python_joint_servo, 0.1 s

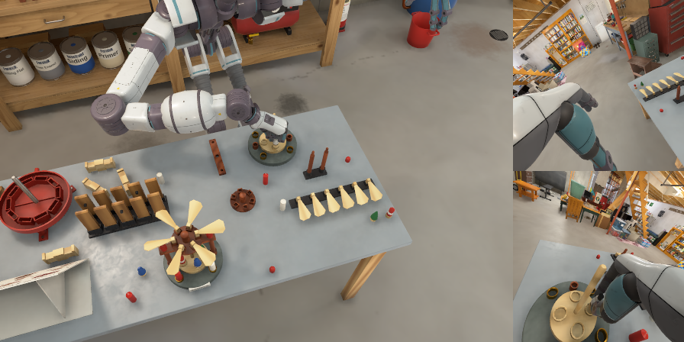R joints 110 49 -76 121 76 -56 24, 646 -16 99, -7 14 -99, 63 77 7, 3, tips 21 40 153, 24 71 155, 9 56 79. L joints 138 72 -56 97 85 -103 22, 642 510 494, 0 0 -100, -100 0 0, 119, tips 21 14 152, 30 -130 154, 6 -130 154. Torso joints 324. Base. Camera 1475 -479 1299, -50 23 -83, 42 91 0
right.servo_j([1.923, 0.858, -1.333, 2.110, 1.324, -0.981, 0.423])
right.gripper.move(0.003)
right.move_thumb(0.021, 0.040, 0.153)
right.move_index(0.024, 0.071, 0.155)
right.move_middle(0.009, 0.056, 0.079)
left.servo_j([2.413, 1.261, -0.973, 1.690, 1.476, -1.800, 0.383])
left.gripper.move(0.119)
left.move_thumb(0.021, 0.014, 0.152)
left.move_index(0.030, -0.130, 0.154)
left.move_middle(0.006, -0.130, 0.154)
torso.move(0.324)
base.move(0.000, 0.000, 0.000)

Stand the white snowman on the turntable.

right.servo_j([1.923, 0.856, -1.334, 2.107, 1.329, -0.983, 0.422])
right.gripper.move(0.000)
right.move_thumb(0.022, 0.048, 0.151)
right.move_index(0.025, 0.064, 0.152)
right.move_middle(0.009, 0.055, 0.080)
